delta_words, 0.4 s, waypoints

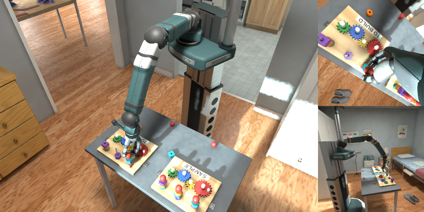R -168 917 658, -40 80 -45, 53 60 60, 35, tips 15 21 124, 21 72 125, 4 72 125. Base. Camera 1020, -1 67 74, 100 2 0

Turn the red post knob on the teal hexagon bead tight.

R ccw 1 close 5t500504500i500495500m500495500 B500500500
